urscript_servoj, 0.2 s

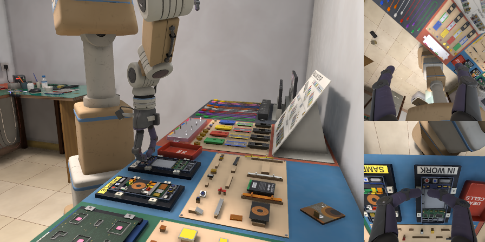R joints 4 62 -81 119 -20 -56 57, 61 -317 834, 0 0 -100, 71 71 0, 10, tips 0 -14 130, 0 13 131. L joints 133 1 -116 81 -73 47 -103, 397 99 1287, 0 0 -100, 0 -100 0, 126, tips 0 75 146, 0 -74 147. Torso joints 685. Base. Camera -168 -1044 1145, 41 88 -26, 91 -42 0
servoj([0.0636, 1.0759, -1.4198, 2.0760, -0.3477, -0.9808, 1.0022]) # right
rq_move(235) # right
set_thumb([0.000, -0.014, 0.130]) # right
set_index([0.000, 0.013, 0.131]) # right
servoj([2.3287, 0.0180, -2.0261, 1.4135, -1.2801, 0.8127, -1.8038]) # left
rq_move(0) # left
set_thumb([0.000, 0.075, 0.146]) # left
set_index([0.000, -0.074, 0.147]) # left
set_torso([0.685])
set_base([0.000, 0.000, 0.0000])

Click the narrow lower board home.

servoj([0.0661, 1.0769, -1.4164, 2.0822, -0.3613, -0.9840, 1.0136]) # right
set_index([0.000, 0.012, 0.131]) # right
set_base([0.000, 0.000, 0.0002])
